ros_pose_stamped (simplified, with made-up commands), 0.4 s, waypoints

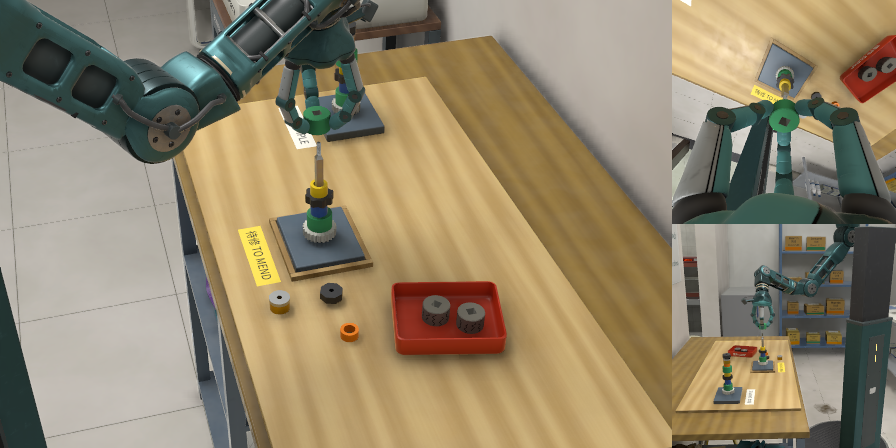R 86 518 230, 0 0 -100, 82 -57 0, 31, tips 0 -23 153, 21 12 153, -21 12 153. Base. Camera 878 -333 962, -52 59 -62, 75 67 0
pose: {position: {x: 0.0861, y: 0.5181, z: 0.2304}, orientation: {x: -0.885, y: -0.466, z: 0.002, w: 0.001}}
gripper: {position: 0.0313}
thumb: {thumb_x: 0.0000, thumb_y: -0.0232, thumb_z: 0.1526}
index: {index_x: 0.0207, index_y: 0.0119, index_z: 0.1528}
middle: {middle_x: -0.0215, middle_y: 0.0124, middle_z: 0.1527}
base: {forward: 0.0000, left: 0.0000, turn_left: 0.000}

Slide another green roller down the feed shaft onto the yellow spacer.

pose: {position: {x: 0.0877, y: 0.5191, z: 0.1911}, orientation: {x: -0.892, y: -0.451, z: 0.001, w: 0.000}}
gripper: {position: 0.0164}
thumb: {thumb_x: 0.0000, thumb_y: -0.0172, thumb_z: 0.1505}
index: {index_x: 0.0133, index_y: 0.0073, index_z: 0.1497}
middle: {middle_x: -0.0142, middle_y: 0.0078, middle_z: 0.1496}
